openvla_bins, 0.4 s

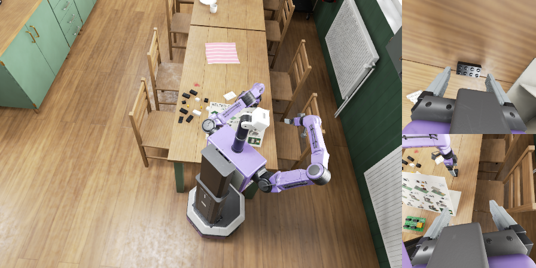R 600 -92 1690, -17 -12 98, 98 -15 15, 94. L 419 -224 2113, -4 55 84, -2 84 -55, 83. Base. Camera 2431, 4 -55 -84

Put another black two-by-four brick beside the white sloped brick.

128 128 128 128 128 128 255 127 138 144 128 128 128 212 128 128 128
